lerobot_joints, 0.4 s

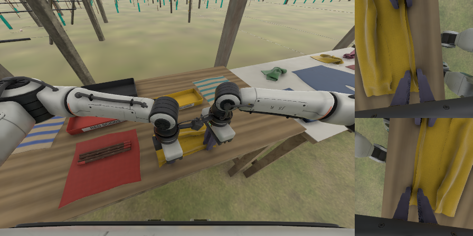R joints 83 38 -92 114 -98 86 -34, 396 -130 13, 0 0 -100, 94 34 0, 17. L joints 85 20 -96 115 82 -85 26, 338 28 13, 1 0 -100, -94 -34 -1, 17. Torso joints 353. Base. Head 0 49. Camera 148 0 470, 66 0 -75, 0 -100 0
{"right_j1.pos": 82.6, "right_j2.pos": 38.0, "right_j3.pos": -92.1, "right_j4.pos": 113.6, "right_j5.pos": -97.8, "right_j6.pos": 86.0, "right_j7.pos": -33.7, "right_grip.pos": 14, "left_j1.pos": 84.8, "left_j2.pos": 19.9, "left_j3.pos": -95.7, "left_j4.pos": 115.1, "left_j5.pos": 82.0, "left_j6.pos": -85.2, "left_j7.pos": 25.6, "left_grip.pos": 13, "t1.pos": 353.5, "forward.pos": 0.0, "left.pos": 0.0, "turn_left.pos": 0.0, "pan.pos": 0.0, "tilt.pos": 48.8}

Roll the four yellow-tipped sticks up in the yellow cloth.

{"right_j1.pos": 82.6, "right_j2.pos": 37.7, "right_j3.pos": -92.1, "right_j4.pos": 113.0, "right_j5.pos": -97.9, "right_j6.pos": 85.9, "right_j7.pos": -33.9, "right_grip.pos": 6, "left_j1.pos": 84.7, "left_j2.pos": 20.0, "left_j3.pos": -95.7, "left_j4.pos": 114.4, "left_j5.pos": 82.3, "left_j6.pos": -85.2, "left_j7.pos": 24.7, "left_grip.pos": 7, "t1.pos": 353.3, "forward.pos": 0.1, "left.pos": 0.1, "turn_left.pos": 0.0, "pan.pos": 0.1, "tilt.pos": 48.8}
